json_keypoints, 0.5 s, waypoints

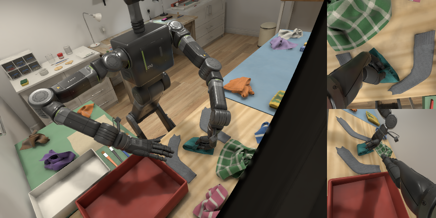R 371 -360 958, 4 4 -100, 64 77 5, 28, tips 56 104 74, 26 141 100, 4 153 102, -17 145 97, -40 123 85. L 425 -106 839, -76 -35 -56, -50 -23 83, 3, tips 16 -40 123, 21 -58 124, 4 -58 124, -12 -55 122, -28 -57 109. Base. Camera 843 -561 1619, -63 44 -64, 68 72 -17
{"right": {"points": [366.6, -364.7, 1077.8, 355.9, -378.7, 956.7, 386.8, -341.7, 959.3], "thumb": [55.9, 103.9, 74.4], "index": [26.1, 140.9, 100.3], "middle": [4.5, 153.2, 102.0], "ring": [-17.4, 144.5, 97.2], "little": [-39.9, 123.1, 84.8]}, "left": {"points": [515.4, -63.9, 905.8, 419.0, -108.2, 848.6, 430.4, -102.9, 829.7], "thumb": [15.5, -40.4, 122.7], "index": [20.9, -58.2, 124.4], "middle": [4.1, -57.9, 124.1], "ring": [-12.5, -55.2, 121.7], "little": [-28.0, -57.3, 109.0]}, "base": [0.0, 0.0, 0.000]}

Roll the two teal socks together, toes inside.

{"right": {"points": [365.5, -364.4, 1077.9, 354.7, -378.7, 956.8, 386.0, -341.1, 959.5], "thumb": [56.6, 103.5, 74.3], "index": [26.5, 143.8, 96.0], "middle": [4.4, 153.3, 101.9], "little": [-39.9, 122.1, 85.7]}, "left": {"points": [511.0, -65.8, 916.0, 415.7, -109.6, 854.3, 438.9, -98.8, 823.7], "thumb": [15.3, -29.7, 123.9], "index": [20.9, -63.8, 125.5], "middle": [4.4, -63.7, 125.0], "ring": [-12.5, -64.5, 121.7], "little": [-28.0, -66.6, 109.0]}, "base": [0.2, -0.1, 0.000]}
